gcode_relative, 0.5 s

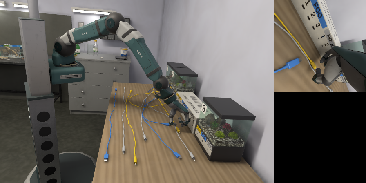R 447 -565 28, -21 -30 -93, 89 -46 -5, 12, tips 17 28 106, 18 66 107, 6 44 74. Base. Camera -175 -1076 491, 53 77 -35, 84 -54 8

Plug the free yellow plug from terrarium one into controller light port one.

G91 G1 X-32.3 Y-19.2 Z-19.2 A6.9 B5.1 C-2.1 S12.4
